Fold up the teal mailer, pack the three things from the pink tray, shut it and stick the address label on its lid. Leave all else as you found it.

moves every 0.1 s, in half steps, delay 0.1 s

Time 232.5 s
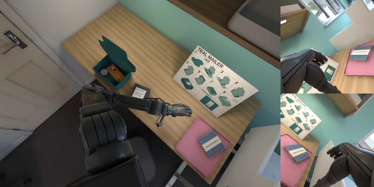C570 R591680190530591528567459562081t512491604i518587605m503587606r490588603l476587586e527632100 L555680284541591499409541502080t512507604i518415605m503415605r489414602l477415588e442639299

hold
hold
hold
hold
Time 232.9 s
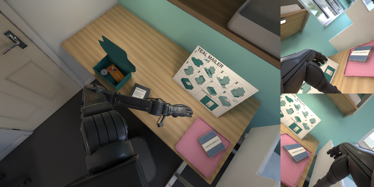C570 R591680191530591528567459562081t512491604i518587605m503587606r490588603l476587586e527632099 L555680284541591499409541502080t512507604i518415605m503415605r489414602l477415588e443639298

R502500500500502502500t500505501i500497501m500497500r500498500l500498501 L505498497500498502500t500495500i500505500m500504500r500503500l500502501
R503500505499506506500t500507501i500492501m500492500r500492500l500493503 L506498497497494504500t500494500i500507500m500506500r500505500l500504502
R508498513499510510500i500490500m500490499r500489500l500492504 L515500494493486509500t500494500
R516498518500516516500t500504500m500496500r500496500 L523500493488480512500t500495500i500504500m500505500r500505500l500503502
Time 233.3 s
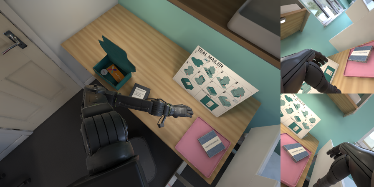C570 R591680190529592527568460561076t513495605i518583606m503584606r490585603l477584588e528633100 L556680284540592499408540501072t513503604i517420605m503418605r489417602l477417588e444640298

R523500523501522522500t500503500i500499499m500496500r500496500 L534500491486472516500t500491501i500506501r500505500l500503501
R528500528500528526500t500503500i500500499 L538500487483468518500t500498500i500501500r500502500l500502501
R528500530502530529500t500499500i500499500m500499500 L542500486479464517500r500502500l500501500
R528500532504530529500t500508501i500494501m500498500 L542498486477462517500i500498500
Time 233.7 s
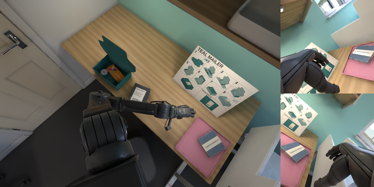C570 R594680194522595524579468553065t513500605i518577605m504577605r490578603l477578590e531637105 L560681282533594497406532485059t513496605i517425605m503423605r489422602l477423591e450647291

R528498532506532527500t500500499i500500501m500499500 L542498486475462517500t500501500
R528498532506532527500t500504500i500498500 L542498486476462515500
R528500532508532527500t500512500i499494500m500496500 L543500484474462513500
R528500532510532528500t500499500i500502500m500501500 L542502486474462513500
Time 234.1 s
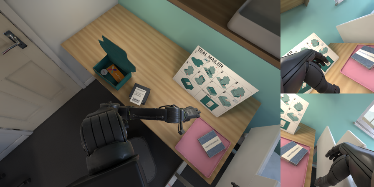C570 R599681199510596524591481537060t513503605i518575606m504576605r490577603l477578591e535643114 L567681280525596490410519461062t513498604i518423605m503423605r489423602l477422590e461655281

R526500532513532526500i500504500m500501500 L540502485474460511500
R526502530513534526500t500496499i500502499m500499500r500499500l500497501 L540502485473460508500t500497500i500502500m500503500r500503500l500503501e564512460
R526502532513534524500t500505500i500496500m500497500r500496500 L539502483473460506500t500496500m500501500e559504484
R524502532515534522500t500500499i500501500m500498500r500499500l500499501 L538502485473460504500t501485500i500507500m500504500e556498504
